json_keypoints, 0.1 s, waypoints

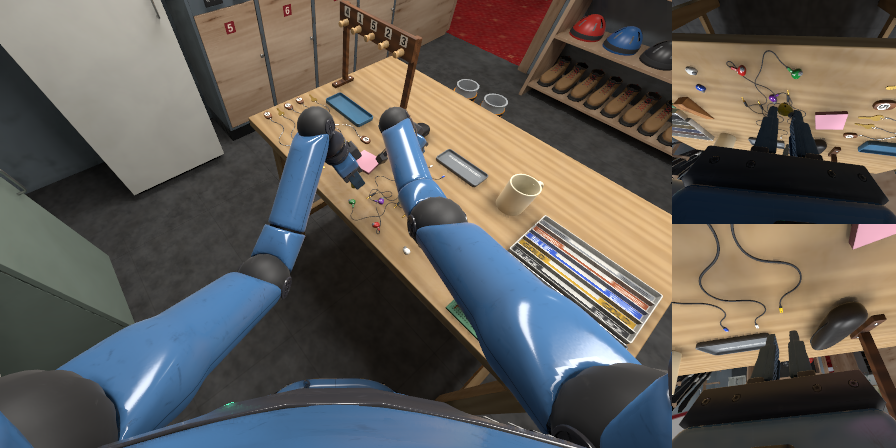R 804 -260 57, 41 -49 -77, 77 64 0, 17. L 635 -59 108, 16 -42 -89, 89 45 -5, 20. Camera 103 1 686, 56 -1 -83, -1 -100 0
{"right": {"points": [754.6, -200.8, 149.4, 789.8, -272.1, 57.5, 818.5, -248.0, 57.5]}, "left": {"points": [615.1, -7.7, 215.2, 652.5, -49.7, 107.4, 616.7, -67.6, 109.4]}}

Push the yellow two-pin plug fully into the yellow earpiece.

{"right": {"points": [755.4, -199.1, 150.2, 791.1, -269.2, 57.7, 819.6, -245.0, 57.9]}, "left": {"points": [636.5, 10.5, 223.7, 664.3, -43.3, 119.6, 645.7, -50.9, 120.5]}}
